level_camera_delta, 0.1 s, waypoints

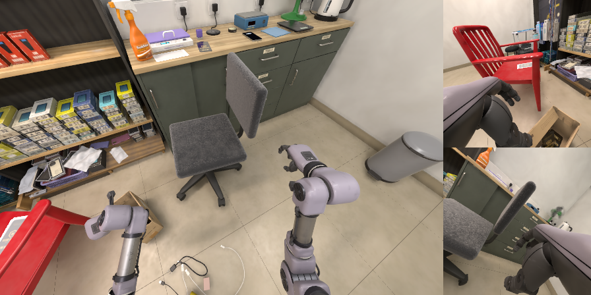R 246 492 310, -5 92 39, -11 -39 91, 31, tips 14 15 124, 23 79 126, 5 43 74, -11 40 66, -27 37 59. L -477 677 133, -21 91 35, 88 3 47, 65, tips 15 -7 124, 24 -87 125, 5 -87 125, -11 -40 66, -27 -38 60. Base. Head -3 53. Camera 1144, 0 80 60, 100 0 0

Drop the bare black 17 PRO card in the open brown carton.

done
